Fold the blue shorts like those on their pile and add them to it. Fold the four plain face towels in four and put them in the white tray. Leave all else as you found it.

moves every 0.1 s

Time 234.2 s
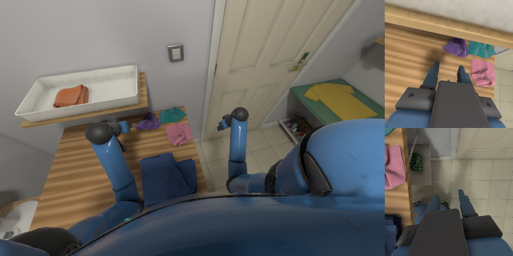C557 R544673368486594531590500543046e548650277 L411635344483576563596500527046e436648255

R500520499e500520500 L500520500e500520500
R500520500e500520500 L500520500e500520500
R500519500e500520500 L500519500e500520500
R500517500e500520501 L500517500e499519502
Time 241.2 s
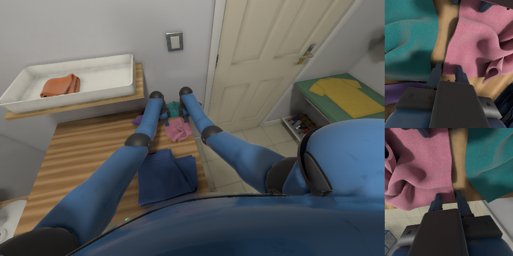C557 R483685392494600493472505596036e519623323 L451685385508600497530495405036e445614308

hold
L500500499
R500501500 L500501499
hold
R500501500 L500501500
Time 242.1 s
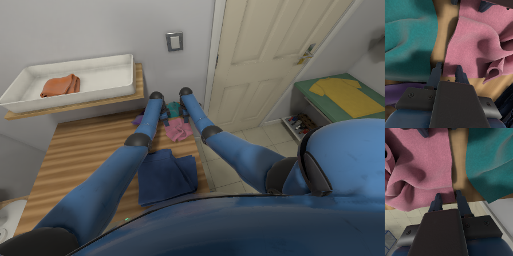C557 R483686392494600493472505596036e519623324 L451686385508600497530495405036e444614308

R500502499500500499495 L500502499500500500496
R501503499 L500502498
R501502498500500500492 L501502497500500500491
R501502497
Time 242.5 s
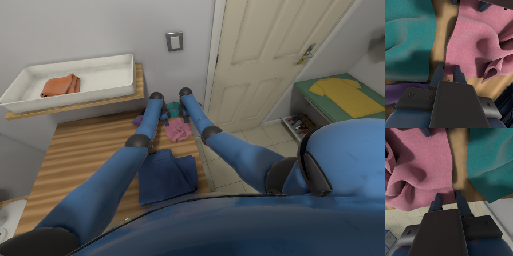C557 R484686392495600493472505596033e519623324 L451686384508600497530495405027e445615307

R501503497 L501503498500500500495
R500503498500500500494 L501503497
R501503497 L501503497500500500495
R501503497500500500495 L501503497
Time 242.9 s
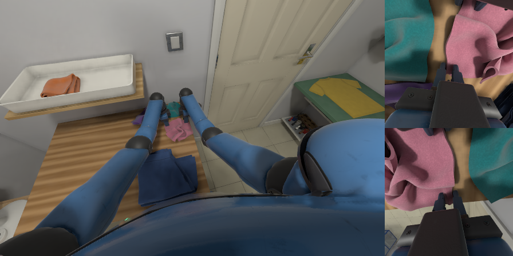C557 R484686391495600493472505596018e520624323 L451686383508600497530495405018e445616306

R501503497500500500492 L500503498500500500495
R500504498 L501503497
R500504498500500500495 L501503497500500500496
R501504497
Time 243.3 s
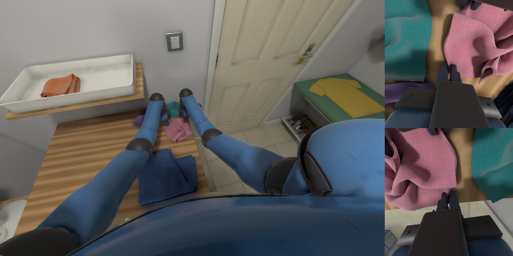C557 R484686390495600493472505596009e520625322 L452686382508600497530495405010e445618305

R501504498500500500497 L500503498500500500497
R500504498
R500504499 L500503498
hold
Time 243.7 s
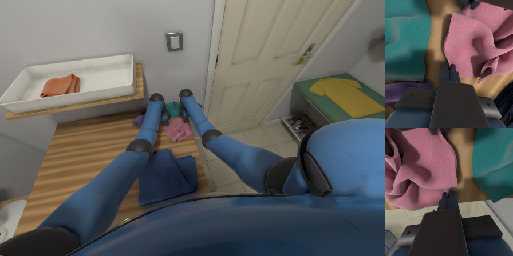C557 R484686390495600494472505596006e520626321 L452686382508600498530496405006e445619304

R500504499499500500497 L500503499499500500497
hold
R500504499
L500503500
L500503500500500500497
hold
hold
R500505499
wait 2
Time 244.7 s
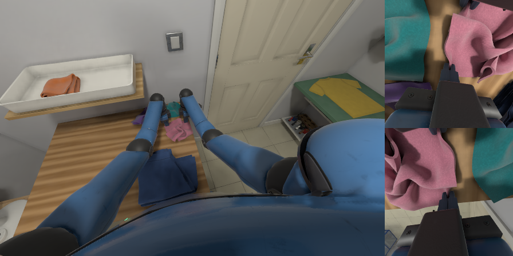C557 R484686390495600493472505596005e520626321 L452686382508600497530495405003e445619304

R501503499501500501500 L500501500501500500500
R502501499502500501500 L501499500502500501500
R503498499503501500500 L502497499503500501500
R504495499505501500500 L503493499505500502500
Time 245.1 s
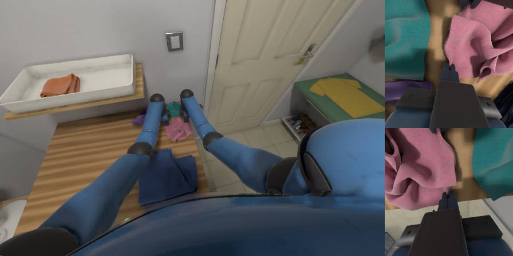C557 R485685389494600497472501596005e521628318 L452685381506600501530499405003e445622301

R505490499507500501500 L503490498506501502500
R506487498508500501500 L504487497507501503500
R506486498508501501500 L504486496508500503500
R507485497509501502500 L504485495508501503500
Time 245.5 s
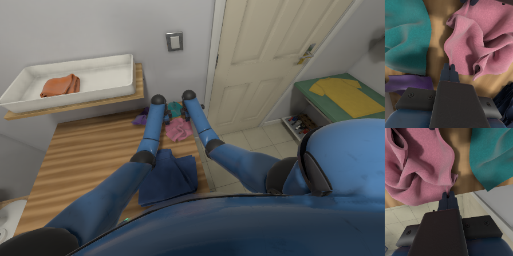C557 R488680389492599509473489596005e524634312 L454679380502599512529511405003e447629295

R508484496509501502500 L504484494508501504500
R508484496509501501500 L504484494509501504500
R508484496509500501500 L504484493509500503500
R509484494509500501500 L504484492508500503500
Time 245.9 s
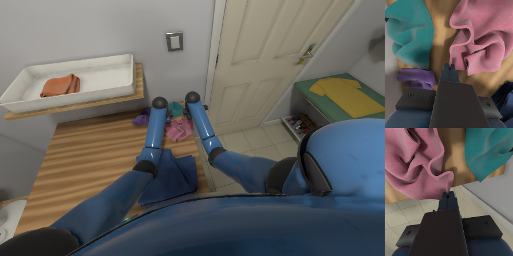C557 R491672387490597523474475593005e528640305 L456672377497597525527525407003e449635287

R510483493509501501500 L504483491508500504500
R510482492509501502500 L504483490509500504500
R511482490509500502500 L505482489509500503500
R512482489509500501500 L504482488508499503500
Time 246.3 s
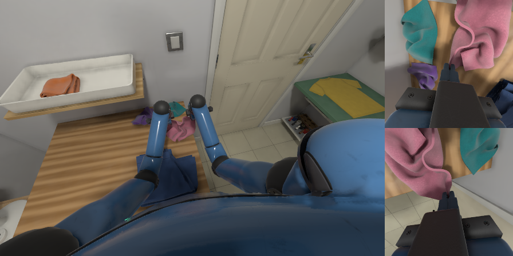C557 R496664383487592536476462589005e532644296 L458664372492592538525538411003e450640279

R512481488509501501500 L504482487508499503500
R511481488509501501500 L505481486509500503500
R510481488509500501500 L504480486509500504500
R510481488509500501500 L503480487508499504500
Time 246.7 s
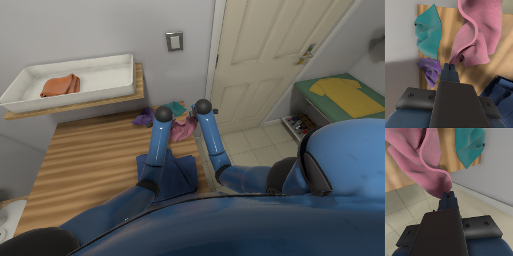C557 R501656377486586548477450583005e535648288 L459655366487586549523551417003e451644271

R509480488508500502500 L503481487506500502500
R508480489506500502500 L502481487505500501500
R507481489504500501500 L500481487505500501500
R506483490504500501500 L500482488504500501500
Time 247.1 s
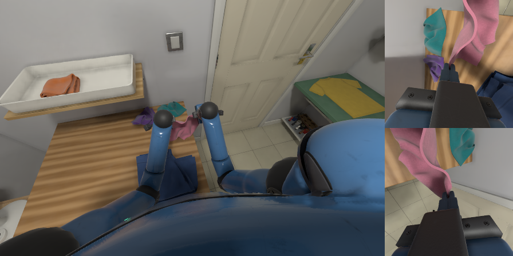C557 R505647372484582556478442579005e538650283 L460647360485582556522558422003e452646266

R505485491503500501500 L499485490503500501500
R504487493503500500500 L499487491503500501500
R503490494502500500500 L499490493502500501500
R502493496502500501500 L499493496502500501500
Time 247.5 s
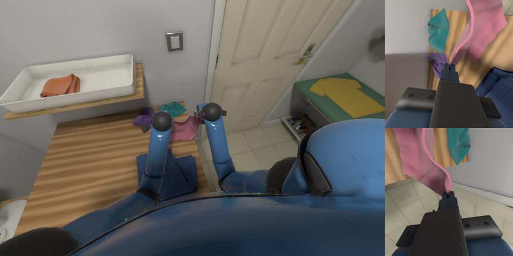C557 R506642369483579559479439576005e539650281 L460641357484579559522561424003e452647264

R501496498 L500496498
L500499499
hold
hold
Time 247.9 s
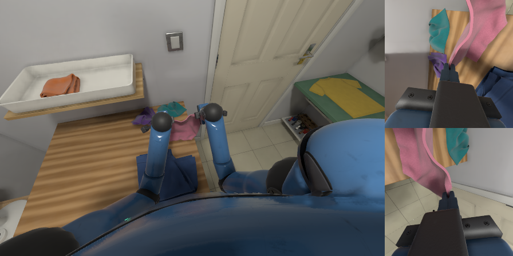C557 R507642369483579559479438576005e539650281 L460641356484579559521562424003e452647264

hold
R500496500 L500496500
R500490500e499491501 L500490500e500491501
R500482500e500482500 L500483500e500482500
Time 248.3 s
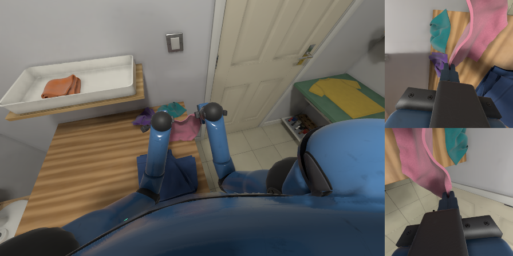C557 R507641369483579559479438576005e539651281 L460640356484579559521562424003e452648264

R500476500e499478501 L500477499e501478501
R500476499e499479503 L500475499e501479502
R500477500e499480502 L500476500e501479503
R500479500e499480501 L500479500e501480501
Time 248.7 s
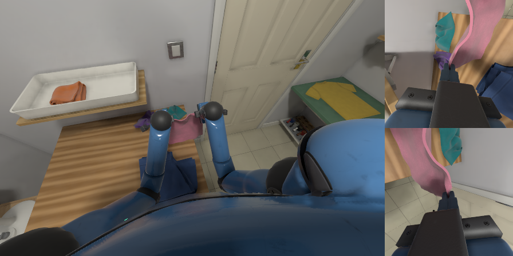C557 R506639369483579559479438576005e538651282 L460639356484579559521561424003e452647265

R500482500e500481499 L500482500e500481499
R500482500e500481499 L500482500e500481499
R500480500e500480500 L500480500e500480500
R500479500e500480500 L500479500e500480500
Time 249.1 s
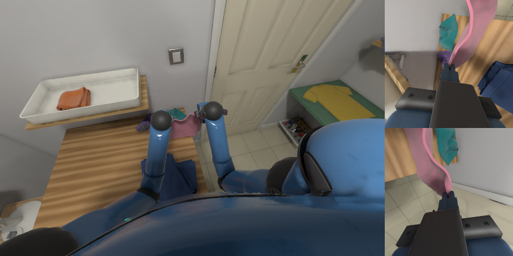C557 R506639369483579559479438576005e538651282 L460639357484579559521562424003e452647265

R500480500e500480500 L500480500e500480500
R500481500e500480499 L500481500e500480500
R500484499e501481497 L501484500e499481497
R500490499e502485495 L501490499e499485495
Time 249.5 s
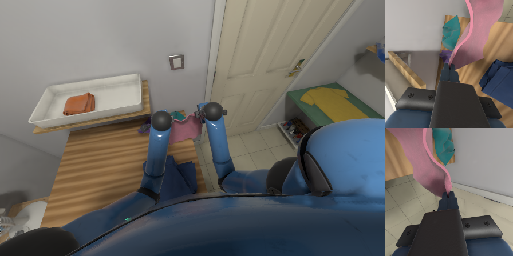C557 R506641369483579559479439576005e538651282 L460640357484579559521561424003e452647265

L500497499
hold
hold
hold
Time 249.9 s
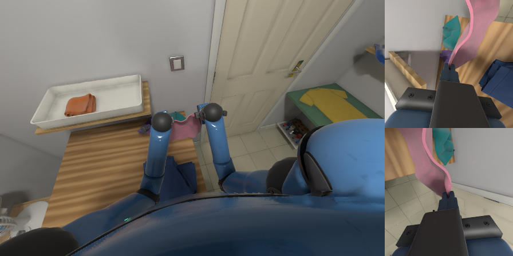C557 R506641369483579559479438576005e539650281 L460641356484579559521562424003e452647264

hold
B500501500
B499507500
B498516500
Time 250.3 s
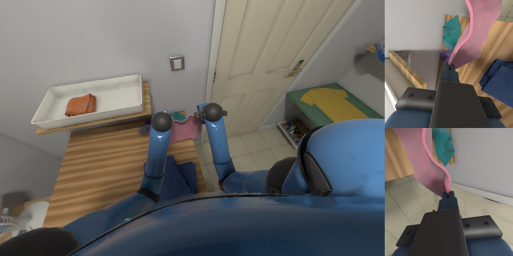C557 R506642369483579559479438576005e538650281 L459641356483579559521562424003e451647264

B497525500
B496532500
B495539500
B494545499
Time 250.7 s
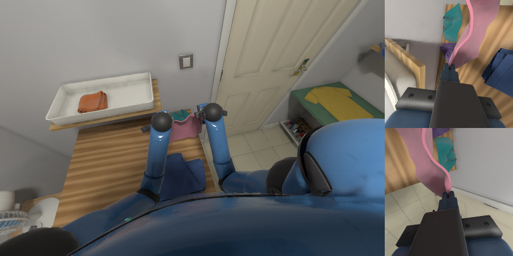C557 R506641369483579559479438576005e539650281 L460641356484579559521561424003e452647264

B494550499
B494553500
B493555500
B493556499
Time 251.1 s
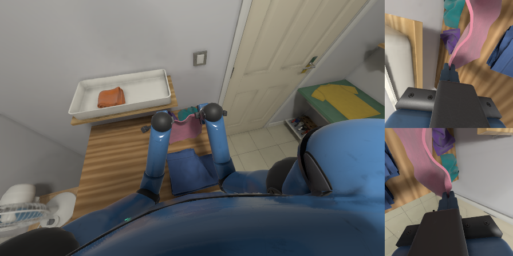C557 R506641369483579559479438576005e542650282 L460641356484579559521561424003e455647265

B493556499
B493554500
B493550500
B494545500
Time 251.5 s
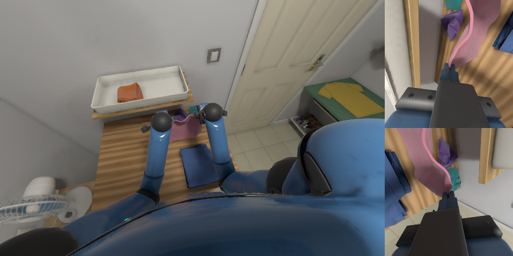C557 R507641369483579559479438576005e542650282 L460641357484579559522562424003e455647265

B495539500
B496532500
B497525500
B498517500
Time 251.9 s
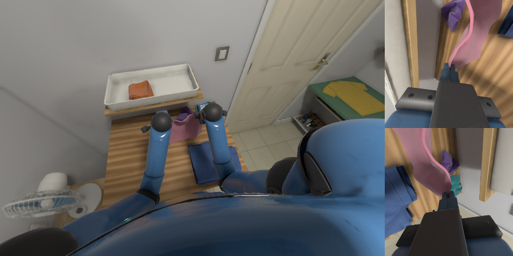C557 R507641369483579559479438576005e541650281 L460641357484579559522562424003e454647265

B499508500
hold
L503499501
hold
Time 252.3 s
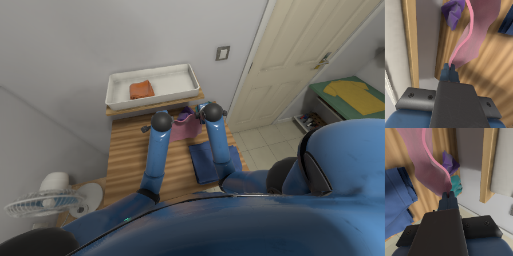C557 R506641369483579559479438576005e538650281 L460641356484579559521562424003e451647264

hold
hold
hold
hold
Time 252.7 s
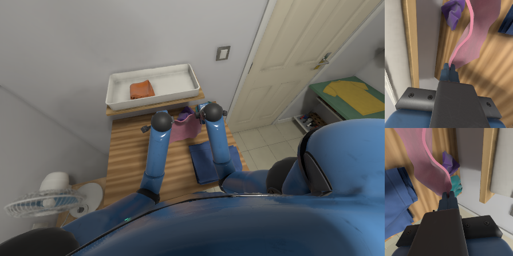C557 R507641369483579559479438576005e539650281 L460641357484579559521562424003e453647264

hold
hold
hold
hold
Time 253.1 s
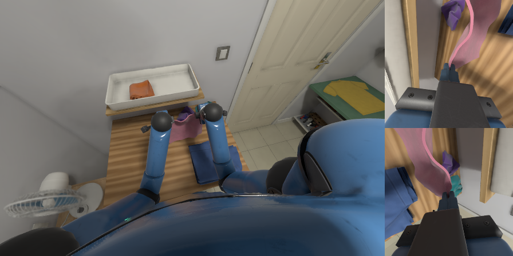C557 R506641369483579559479438576005e539650281 L460641356484579559521562424003e452647264

hold
hold
R495500496 L495500496
R488500491500500500500 L488500491
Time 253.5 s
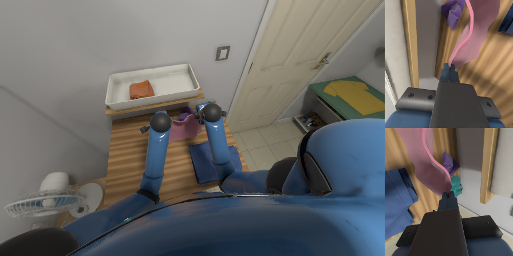C557 R505641368483579559479438576005e538650280 L458641355484579559521562424003e451647263

R480499485 L479500484499500500500
R473499480499500500500 L472500479
R470500478 L470500477499500500500
R469500477499500499500 L469500477
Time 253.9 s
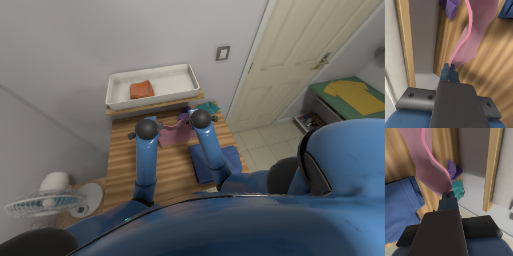C557 R493641359484580558479439577005e536651278 L447641346484580558521560423003e447649257

R469500478 L469501477499500500500
R470501478499499500500 L469502477
R470501478 L469502477499499500500
R470501477498500500500 L470502477498499500500
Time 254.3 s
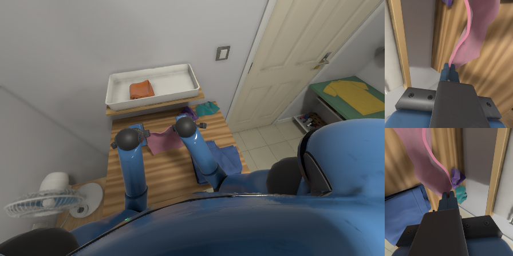C557 R480642349484580557478441577005e532650276 L433642336484581557522559422003e443651248

R471505477497500500500 L470505477497500500500
R472509478497500499500 L470510478497500500500
R473513479497500499500 L472513479497500499500
R475515480496500500500 L475515480497500499500
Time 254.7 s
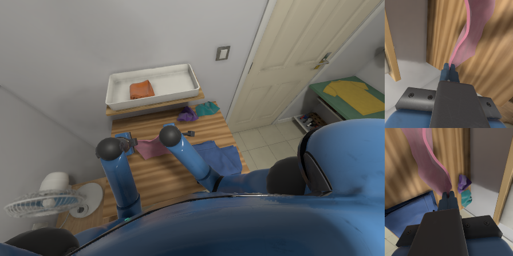C557 R468646339486583553478445580005e528650275 L420646326486583553522555420003e442652240

R482513485497499500500 L481513484497500500500
R488509490498499500500 L487509490
R494505495 L494504495499499500500
hold
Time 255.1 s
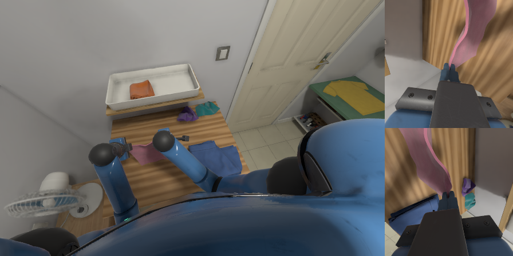C557 R463650335485585551477447581005e526649274 L416650322486585551523553419003e442653235

hold
hold
L500500500
hold
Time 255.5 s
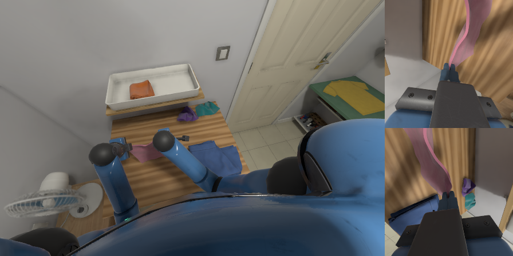C557 R463650335485585551477447582005e526649274 L416650322486585551523553418003e442653235

R500499499
L499500499
hold
hold
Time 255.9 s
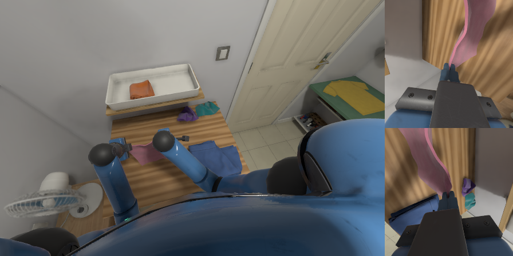C557 R463650335485585551477447581005e526649274 L415650322486585551523553418003e442653235

hold
hold
hold
hold
